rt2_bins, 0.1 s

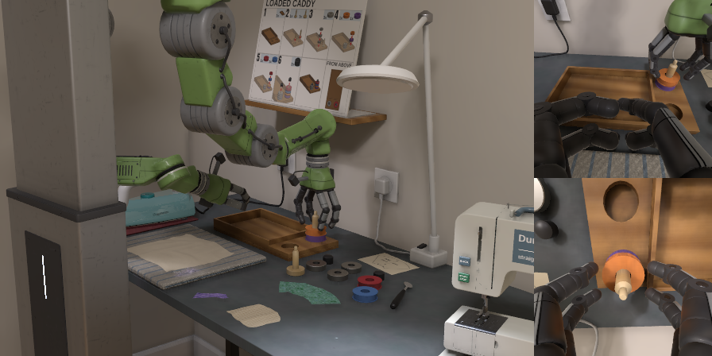R 564 -92 70, 0 0 -100, 14 99 0, 56, tips 19 -36 146, 18 36 146, -18 36 147, -18 -36 146. L 428 40 129, 89 -8 -44, -9 -100 0, 0, tips 0 0 147, 18 -11 108, -18 -11 108, -18 11 108. Base. Camera -906 -1354 665, 69 68 -24, 70 -71 0

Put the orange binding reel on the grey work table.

0 128 128 124 128 128 128 185 128 131 127 128 125 127 128 125 128 128 131 127 128 128 128 128 128 128 255 128 128 128 128 128 128 128 128 128 128 128 128 128 128 128
